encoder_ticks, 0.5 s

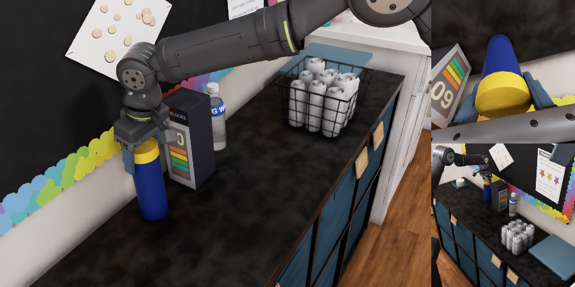R joints 29 53 54 -5 61 22, 654 -374 154, 14 -16 -98, 76 65 0, 66. Camera 642 316 664, -17 -79 -59, -97 25 -6
2381,2656,2666,1994,2741,2299,66

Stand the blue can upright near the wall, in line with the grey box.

2381,2656,2665,1994,2741,2299,106
